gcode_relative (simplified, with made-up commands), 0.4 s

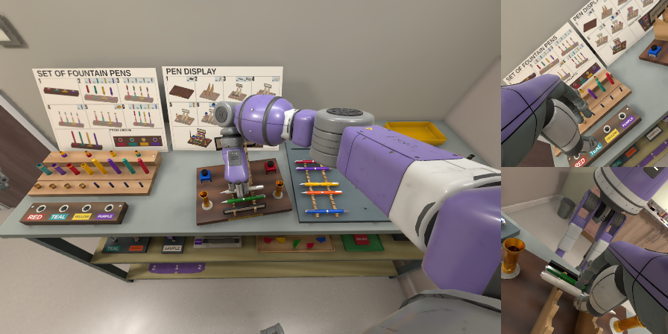R 429 -126 78, -4 1 -100, -97 25 4, 9, tips 15 35 124, 24 57 126, 7 59 125, -10 42 59. L 472 366 267, 0 0 -100, -86 50 0, 28, tips 15 -25 124, 24 -68 125, 6 -68 125, -10 -40 66. Base. Head -21 50. Camera 100 -28 590, 60 -23 -77, -36 -93 0

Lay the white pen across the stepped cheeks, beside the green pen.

T1 G91 G1 X0.0 Y0.0 Z-3.5 A0.0 B0.0 C0.0 S0.0
T1 M100 (thumb) 1.0 -0.2 0.3
